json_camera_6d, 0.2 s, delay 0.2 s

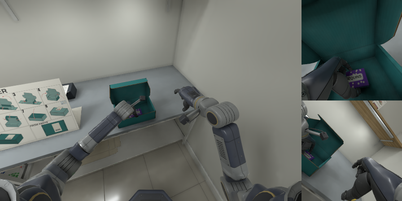R 147 1 567, -6 26 96, -38 -90 22, 56, tips 15 -2 125, 15 95 126, 6 43 74, -10 40 66, -21 39 59. L -106 78 735, 29 54 79, 51 61 -61, 38, tips 16 -8 124, 15 -77 125, 6 -45 63, -10 -42 56, -22 -41 51. Base. Camera 1395, 0 -71 -71
{"right": {"position": [0.147, 0.001, 0.567], "rotation": [-0.925, 0.350, -0.150, -0.377, -0.899, 0.225], "gripper": 0.056, "thumb": [0.015, -0.002, 0.125], "index": [0.015, 0.095, 0.126], "middle": [0.006, 0.043, 0.074], "ring": [-0.010, 0.040, 0.066], "little": [-0.021, 0.039, 0.059]}, "left": {"position": [-0.106, 0.078, 0.735], "rotation": [0.808, -0.580, 0.102, 0.513, 0.608, -0.606], "gripper": 0.038, "thumb": [0.016, -0.008, 0.124], "index": [0.015, -0.077, 0.125], "middle": [0.006, -0.045, 0.063], "ring": [-0.010, -0.042, 0.056], "little": [-0.022, -0.041, 0.051]}, "base": [0.000, 0.000, 0.000]}

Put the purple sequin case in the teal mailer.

{"right": {"position": [0.199, -0.015, 0.651], "rotation": [-0.821, 0.567, -0.066, -0.558, -0.773, 0.301], "gripper": 0.051, "thumb": [0.015, 0.000, 0.125], "index": [0.014, 0.094, 0.125], "middle": [0.006, 0.043, 0.074], "ring": [-0.010, 0.040, 0.066], "little": [-0.021, 0.039, 0.060]}, "left": {"position": [-0.106, 0.061, 0.716], "rotation": [0.808, -0.580, 0.102, 0.513, 0.608, -0.606], "gripper": 0.054, "thumb": [0.015, 0.003, 0.124], "index": [0.015, -0.094, 0.125], "middle": [0.007, -0.044, 0.070], "ring": [-0.010, -0.039, 0.059], "little": [-0.021, -0.038, 0.054]}, "base": [0.000, 0.000, 0.000]}
